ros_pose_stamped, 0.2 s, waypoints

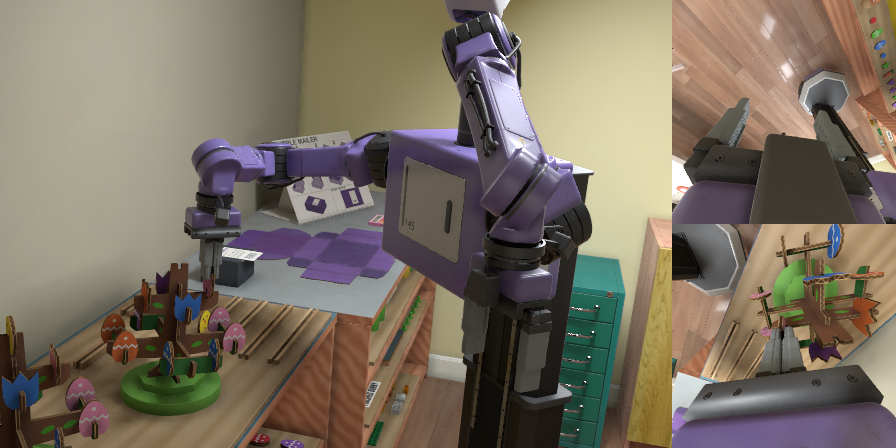R 458 -233 1031, 4 -1 -100, 100 4 4, 6. L 333 483 1149, 0 0 -100, 0 -100 0, 94. Base. Camera 922 1194 1560, -44 -86 -27, -90 44 6
right_pose: {position: {x: 0.4583, y: -0.2325, z: 1.0311}, orientation: {x: 0.694, y: 0.720, z: 0.013, w: 0.018}}
right_gripper: {position: 0.0056}
left_pose: {position: {x: 0.3329, y: 0.4834, z: 1.1493}, orientation: {x: -1.000, y: 0.000, z: 0.000, w: 0.000}}
left_gripper: {position: 0.0940}
base: {forward: 0.0000, left: 0.0000, turn_left: 0.000}

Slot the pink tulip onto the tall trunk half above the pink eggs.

right_pose: {position: {x: 0.4584, y: -0.2325, z: 1.0219}, orientation: {x: 0.694, y: 0.719, z: 0.013, w: 0.018}}
right_gripper: {position: 0.0000}
left_pose: {position: {x: 0.3330, y: 0.4832, z: 1.1493}, orientation: {x: -1.000, y: 0.000, z: 0.000, w: 0.000}}
